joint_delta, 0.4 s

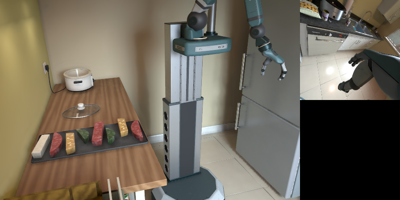R joints -34 28 135 -14 4, 401 248 330, -11 -2 -99, 86 50 -11, 70, tips 15 5 125, 21 89 125, 4 90 125. Torso joints 964. Base. Camera 1324 -736 711, -87 30 -38, 34 94 -4

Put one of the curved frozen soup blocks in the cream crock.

R648489536465516501t500500500i500500500m500500500 B500500500
